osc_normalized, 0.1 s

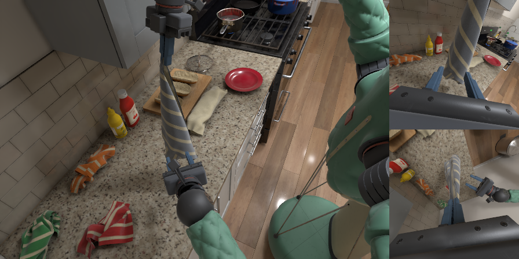R 701 186 984, 11 30 -95, -94 34 0, 2. L 650 317 726, 56 -75 -34, -80 -60 0, 49. Base. Camera 411 681 1366, 27 -58 -76, -94 -33 -8

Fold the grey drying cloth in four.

[0.000, 0.000, 0.000, 0.000, 0.000, 0.000, 1.00, 0.000, 0.000, 0.000, 0.000, 0.000, 0.000, 0.11, 0.000, 0.000, 0.000]
